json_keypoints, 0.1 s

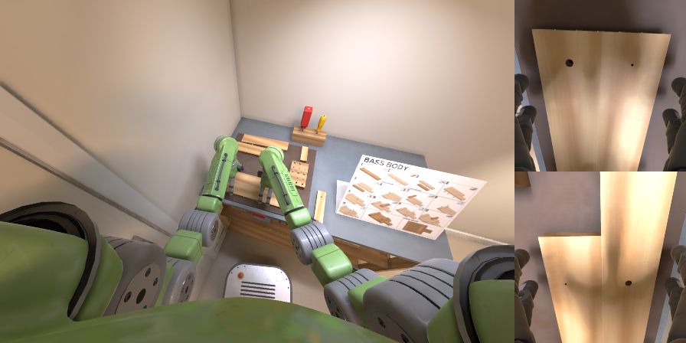R 497 -8 43, 0 0 -100, -98 21 0, 126, tips 18 -77 144, 18 77 144, -18 77 144, -18 -77 144. L 534 169 44, 0 0 -100, 98 -21 0, 126, tips 19 78 144, 18 -77 144, -18 -78 145, -18 78 145. Base. Camera 105 8 794, 55 5 -84, 10 -100 0
{"right": {"points": [497.2, -7.8, 162.7, 568.5, -23.1, 42.6, 425.5, 7.0, 42.8], "thumb": [18.4, -77.3, 144.4], "index": [18.4, 77.3, 144.4], "middle": [-18.4, 77.2, 144.4], "ring": [-18.4, -77.4, 144.5]}, "left": {"points": [533.8, 169.1, 164.1, 605.8, 153.8, 44.3, 462.8, 183.9, 43.8], "thumb": [18.8, 77.9, 144.3], "index": [18.4, -77.5, 144.3], "middle": [-18.4, -77.6, 145.0], "ring": [-18.4, 77.8, 144.9]}, "base": [0.0, 0.0, 0.000]}

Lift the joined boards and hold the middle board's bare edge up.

{"right": {"points": [496.8, -9.4, 185.1, 567.4, -24.7, 64.7, 424.9, 5.1, 65.4], "thumb": [18.4, -77.7, 144.4], "index": [18.4, 77.2, 144.4], "middle": [-18.4, 77.3, 144.3], "ring": [-18.4, -77.1, 144.2]}, "left": {"points": [534.1, 169.4, 185.3, 605.7, 154.2, 65.4, 462.8, 184.2, 65.2], "thumb": [18.8, 78.2, 144.7], "index": [18.4, -77.2, 144.4], "middle": [-18.4, -78.1, 144.4], "ring": [-18.4, 77.7, 144.9]}, "base": [0.1, -0.1, 0.000]}
